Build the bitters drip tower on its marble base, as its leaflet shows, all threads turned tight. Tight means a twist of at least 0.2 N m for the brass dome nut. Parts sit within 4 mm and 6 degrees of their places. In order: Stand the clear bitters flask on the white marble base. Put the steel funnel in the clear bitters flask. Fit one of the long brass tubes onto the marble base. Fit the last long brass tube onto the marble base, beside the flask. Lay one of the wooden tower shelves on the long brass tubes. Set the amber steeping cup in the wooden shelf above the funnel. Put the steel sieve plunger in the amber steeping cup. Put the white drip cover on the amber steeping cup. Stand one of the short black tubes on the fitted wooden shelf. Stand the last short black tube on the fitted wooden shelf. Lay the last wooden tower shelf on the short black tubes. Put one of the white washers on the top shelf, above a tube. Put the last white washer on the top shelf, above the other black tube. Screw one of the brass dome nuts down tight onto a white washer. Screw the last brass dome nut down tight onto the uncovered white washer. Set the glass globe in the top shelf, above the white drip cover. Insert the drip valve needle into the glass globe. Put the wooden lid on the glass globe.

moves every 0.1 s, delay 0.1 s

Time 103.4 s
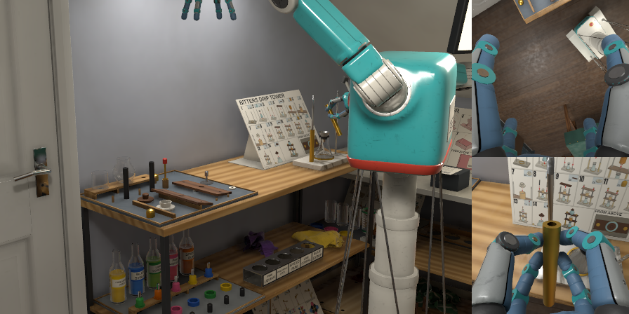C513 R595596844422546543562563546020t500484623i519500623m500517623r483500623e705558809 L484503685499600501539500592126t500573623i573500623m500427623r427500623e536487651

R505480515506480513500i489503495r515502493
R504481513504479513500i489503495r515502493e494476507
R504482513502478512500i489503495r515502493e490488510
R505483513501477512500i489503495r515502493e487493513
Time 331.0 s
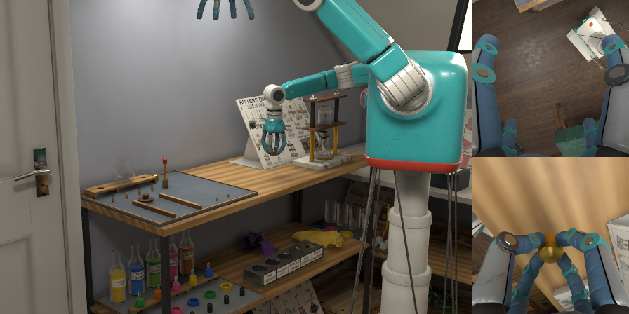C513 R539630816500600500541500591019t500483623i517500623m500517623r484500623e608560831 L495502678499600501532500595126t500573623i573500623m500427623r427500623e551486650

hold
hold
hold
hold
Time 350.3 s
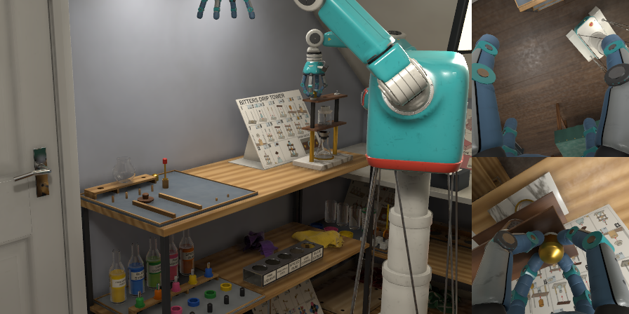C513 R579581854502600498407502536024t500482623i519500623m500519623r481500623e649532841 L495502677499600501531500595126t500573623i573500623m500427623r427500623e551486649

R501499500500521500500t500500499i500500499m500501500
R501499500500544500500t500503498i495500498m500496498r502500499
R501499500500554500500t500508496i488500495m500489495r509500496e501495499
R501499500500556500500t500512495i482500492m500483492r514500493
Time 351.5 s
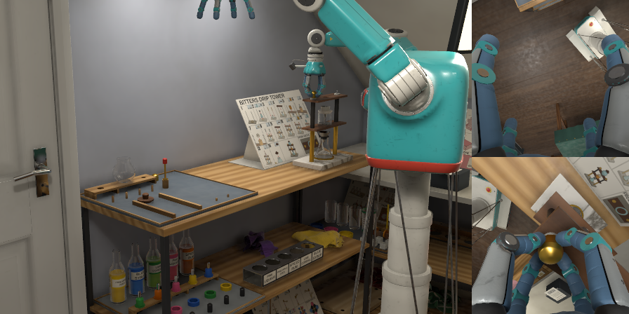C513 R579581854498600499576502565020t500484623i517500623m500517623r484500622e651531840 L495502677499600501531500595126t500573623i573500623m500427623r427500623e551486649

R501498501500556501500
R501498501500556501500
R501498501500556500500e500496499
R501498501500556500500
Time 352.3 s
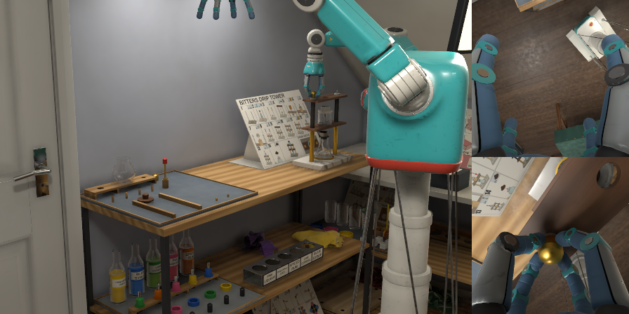C513 R579581854499600502557502418019t500484623i517500623m500517623r484500622e651529840 L495502677499600501531500595126t500573623i573500623m500427623r427500623e551486649

R502498501500556500500
R502498500500556500500
R502498500500556500500
R501498500500556500500
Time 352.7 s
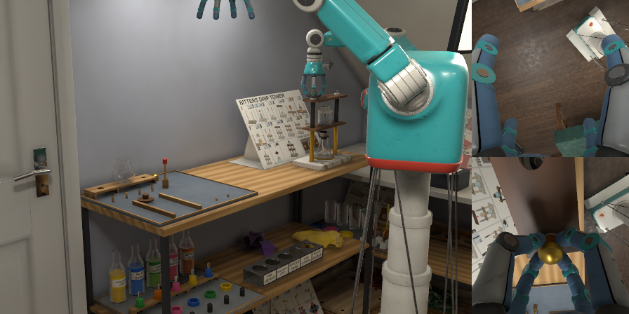C513 R579581854501600502477502403019t500484623i517500623m500517623r484500622e650530840 L495502677499600501531500595126t500573623i573500623m500427623r427500623e551486649

R501498500500556500500
R501498500500556500500t500509496i486500494m500487494r512500494e499496499
R501498500499556500500t500503499i495500498m500495498r504500498
R501498500500552501500t500499500i501500500m500501500r499500500
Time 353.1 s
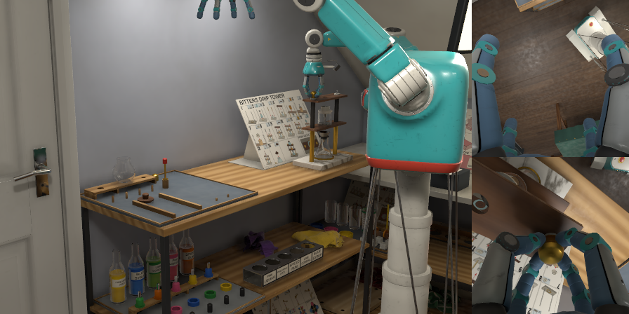C513 R579581855503600501413503451020t500484623i517500623m500517623r484500622e649529840 L495502677499600501531500595126t500573623i573500623m500427623r427500623e551486649

R501498500500533500500t500498500i502500500m500502500r498500500
R501499500500512500500t500497500i503500500m500503500r497500500
R501499500t500497500i503500500m500503500r496500500
Rr497500500
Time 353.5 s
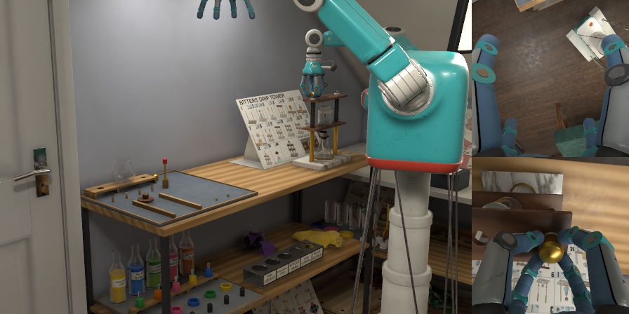C513 R579581855502600500401502489026t500481623i520500624m500520623r481500622e649529840 L495502677499600501531500595126t500573623i573500623m500427623r427500623e551486649

Rt500498500
R501499499500496500500t500498500
R501499499500477500500r499500501
R501499500500456500500
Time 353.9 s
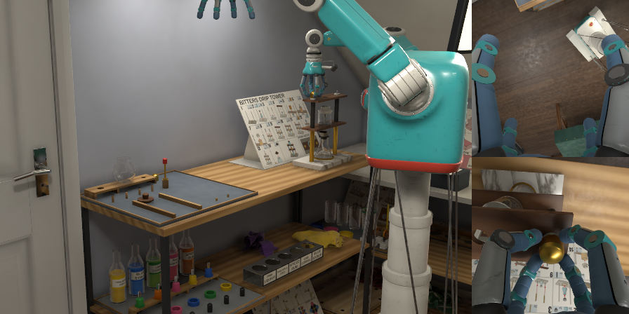C513 R579581855502600500402502483030t500478623i522500624m500522623r479500623e649529840 L495502677499600501531500595126t500573623i573500623m500427623r427500623e551486649

R501498500500446500500
R500498499500444500500
R501499499500444500500
R501499499501444500500
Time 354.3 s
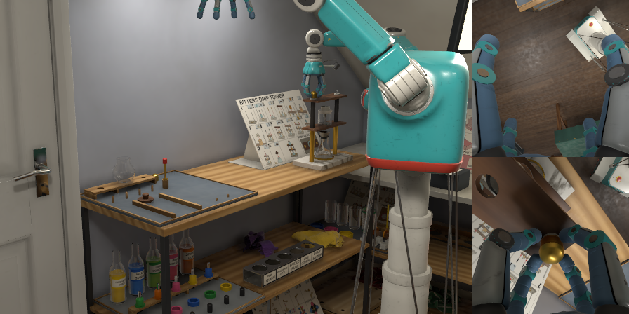C513 R579581855502600501443502418031t500478623i522500624m500522623r478500624e649530840 L495502677499600501531500595126t500573623i573500623m500427623r427500623e551486649

R501498500501444500500
R501498500500445500500
R501499500500445500500
R501499500500444500500
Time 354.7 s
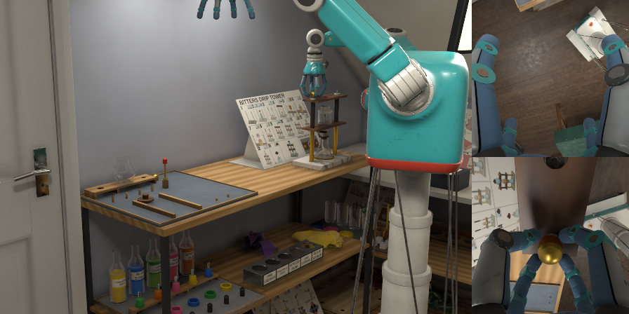C513 R579581855501600502522502403031t500478623i522500624m500522623r478500624e650530840 L495502677499600501531500595126t500573623i573500623m500427623r427500623e551486649

R501499500500444500500e502496499
R501499500500444500500
R501498499500444501500
R501499499500444500500
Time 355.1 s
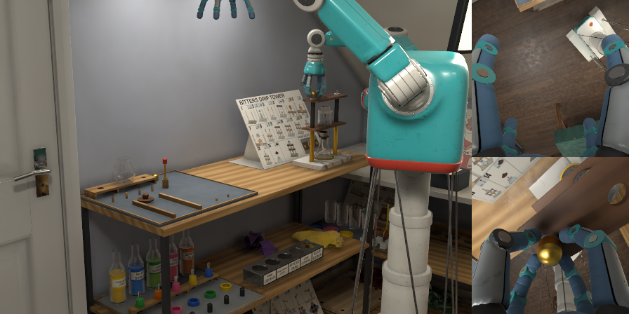C513 R579581855499600502587502451031t500478623i522500624m500522623r478500624e651529840 L495502677499600501531500595126t500573623i573500623m500427623r427500623e551486649

R501499500500444500500
R500498500500444500500
R501498500500444500500
R501499500500445500500
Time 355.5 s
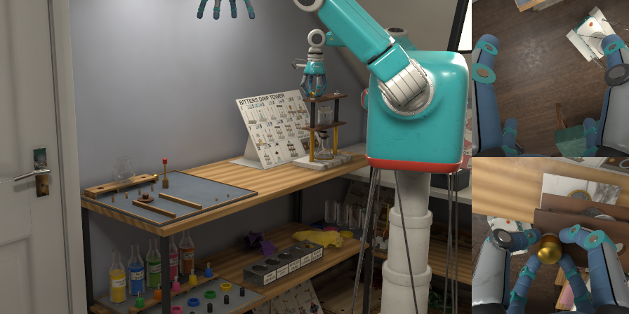C513 R579581855498600500595502532031t500478623i522500624m500522623r478500624e651530840 L495502677499600501531500595126t500573623i573500623m500427623r427500623e551486649

R501499500500445500500
R501499499500444501500
R501499499500444501500
R501498500501444500500
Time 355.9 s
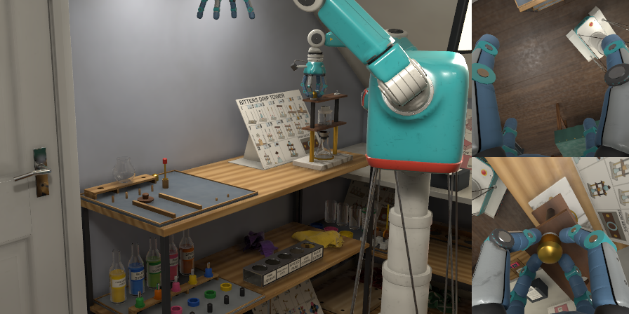C513 R579581855498600498540503592031t500478623i522500624m500522623r478500624e651531840 L495502677499600501531500595126t500573623i573500623m500427623r427500623e551486649

R500498500501444500500
R500499500500444500500e497499500
R501499500500444500500
R501498500500444500500t500504500i495500500m500495500r505500500
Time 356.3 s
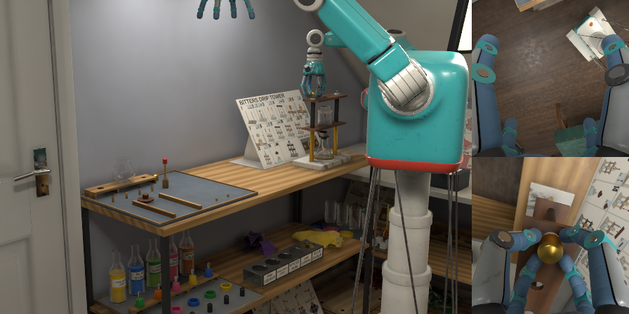C513 R579581855500600498459502591031t500478623i522500624m500522623r478500624e650531840 L495502677499600501531500595126t500573623i573500623m500427623r427500623e551486649

R501499499501444500500t500505500i494500500r506500500
R500499499500448500500t500505500i494500500m500494500r506500500
R501499500500468500500t500505500i498500499m500494500r506500500
R501499500500492500500t500501499i497500498m500498499r503500499
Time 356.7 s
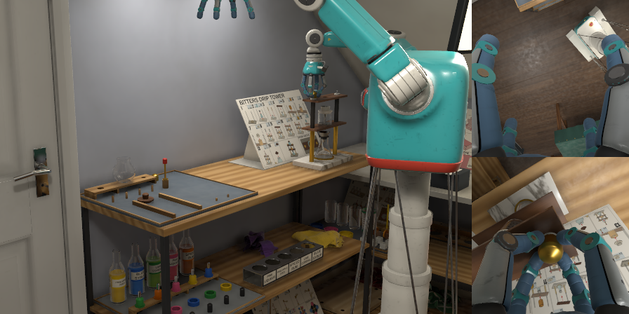C513 R579581854502600498407502536023t500482624i518500624m500518624r482500624e649532841 L495502677499600501531500595126t500573623i573500623m500427623r427500623e551486649

R501499500500521500500t500506497i489500495m500492496r509500495
R501499500500544500500t500510494i482500491m500485491r515500491
R501499500500554500500t500513493i479500489m500481489r519500489
R501498500500556500500i480500490m500482491
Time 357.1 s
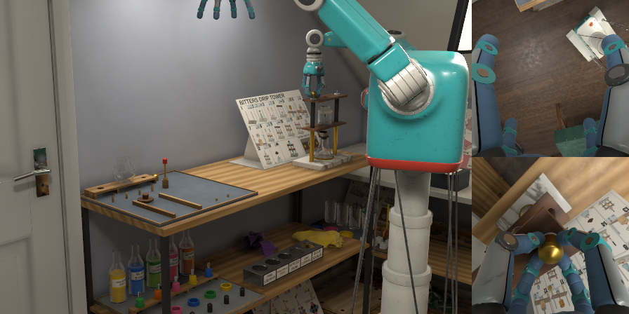C513 R579582855501600498428502569020t500483623i517500623m500516623r484500623e649532841 L495502677499600501531500595126t500573623i573500623m500427623r427500623e551486649

R501498500500556500500t500512494m500483491
R501498500500556500500
R501498500500556501500
R501498500500556501500e503496499
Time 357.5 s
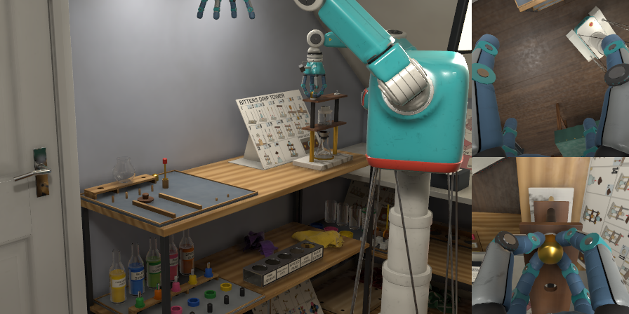C513 R579582854500600498503502600019t500483623i517500623m500516623r484500623e650532841 L495502677499600501531500595126t500573623i573500623m500427623r427500623e551486649

R501498500500556500500
R501498500500556500500
R501498501500556500500
R501498501500556500500
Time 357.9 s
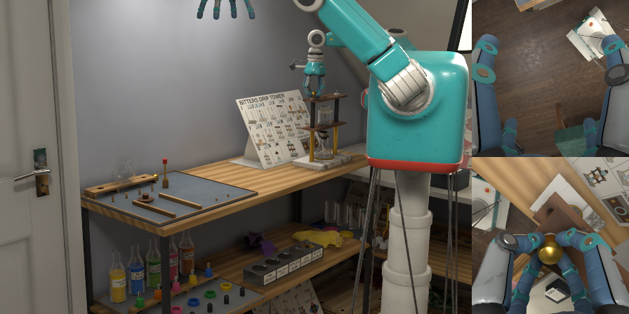C513 R579582854498600499576502565019t500483623i517500623m500516623r484500623e651531840 L495502677499600501531500595126t500573623i573500623m500427623r427500623e551486649

R501498501500556500500
R501498501500556500500
R501498501500557501500e500496499
R501498501500556500500
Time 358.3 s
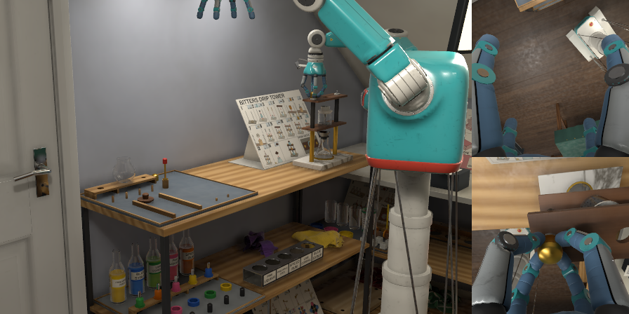C513 R579582854498600501599502487019t500483623i517500623m500516623r484500623e651530840 L495502677499600501531500595126t500573623i573500623m500427623r427500623e551486649

R501498501500556500500
R501498501500556500500
R501498501500556500500
R501498501500556500500
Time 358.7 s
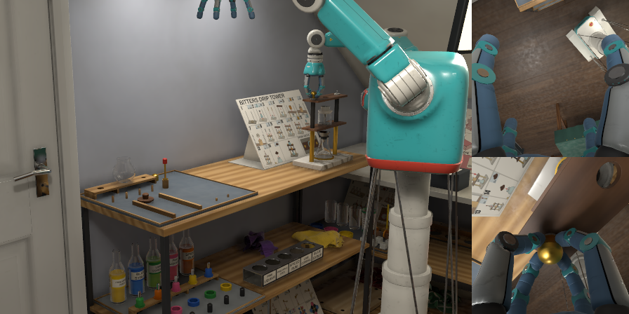C513 R579582854500600502557502418019t500483623i517500623m500516623r484500623e651530840 L495502677499600501531500595126t500573623i573500623m500427623r427500623e551487650

R501498501500556500500
R501498501500556500500
R502498501500556500500
R502498501500556500500
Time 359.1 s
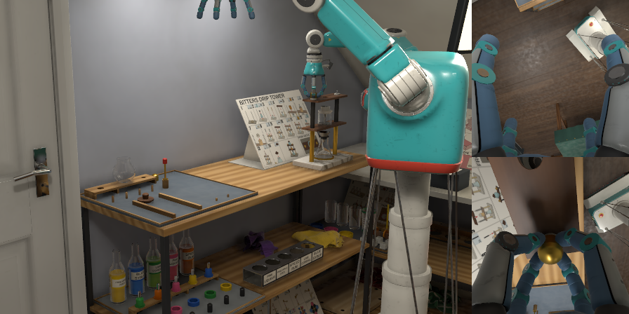C513 R579582854501600502477502403019t500483623i517500623m500516623r484500623e650530840 L495502677499600501531500595126t500573623i573500623m500427623r427500623e551487650

R502498501500557500500e500495499
R502498501500556500500t500509495i486499493m500487493r514499493
R502498501500556500500t500503499i495500498m500495498r505500498
R502498500500553500500t500499500i501500500m500501500r499500500
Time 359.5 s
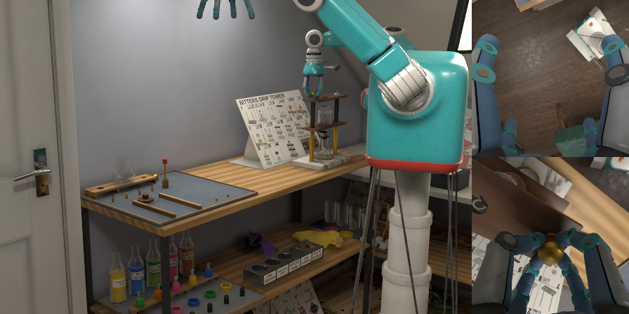C513 R579582854502600500413502452020t500483622i517500623m500517623r484500623e649529840 L495502677499600501531500595126t500573623i573500623m500427623r427500623e551486649

R502498500500533500500t500498500i502500500m500502500r498500500
R501498500500512500500t500497500i503500500m500503500r497500500
Rt500496500i503500500m500503500r497500500
Rt500498500r497500500
